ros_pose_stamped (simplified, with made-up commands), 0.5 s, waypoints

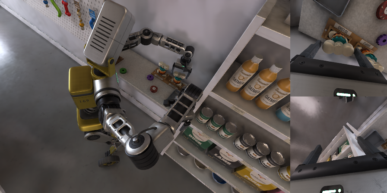R 365 -289 260, 0 0 -100, 0 100 0, 110. L 584 111 109, 0 0 -100, -81 58 0, 103. Base. Camera 53 -572 925, 23 53 -81, 96 -25 11
right_pose: {position: {x: 0.3651, y: -0.2892, z: 0.2597}, orientation: {x: -0.001, y: -1.000, z: 0.000, w: 0.000}}
right_gripper: {position: 0.1100}
left_pose: {position: {x: 0.5836, y: 0.1107, z: 0.1087}, orientation: {x: -0.458, y: 0.889, z: 0.001, w: 0.001}}
left_gripper: {position: 0.1033}
base: {forward: 0.0000, left: 0.0000, turn_left: 0.000}

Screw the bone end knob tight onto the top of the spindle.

right_pose: {position: {x: 0.3651, y: -0.2887, z: 0.2600}, orientation: {x: -0.001, y: -1.000, z: 0.000, w: 0.000}}
left_pose: {position: {x: 0.5836, y: 0.1111, z: 0.1091}, orientation: {x: -0.474, y: 0.880, z: 0.001, w: 0.000}}
left_gripper: {position: 0.0833}
base: {forward: -0.0003, left: 0.0000, turn_left: 0.000}
